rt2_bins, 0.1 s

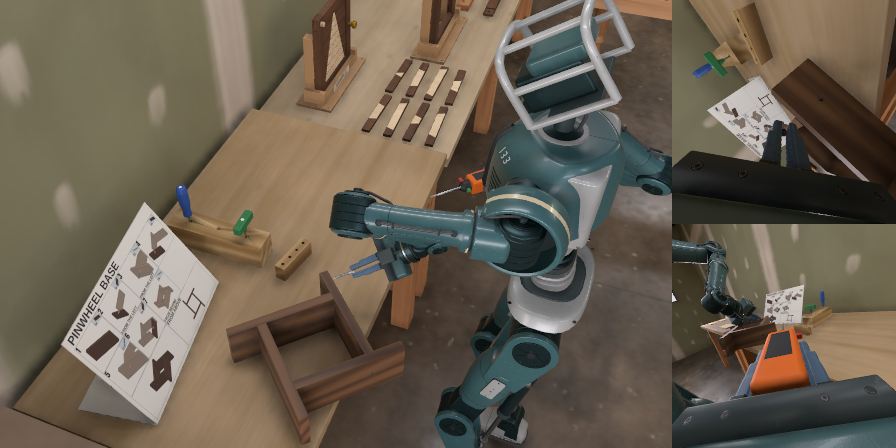R 202 -237 977, 69 72 -1, 72 -69 0, 42. L 396 163 961, 78 33 -53, -61 57 -55, 8. Base. Camera -18 1201 2240, 29 -64 -71, -92 -39 -2

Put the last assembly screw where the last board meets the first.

0 128 128 128 128 128 128 182 128 128 128 128 128 128 255 127 126 128
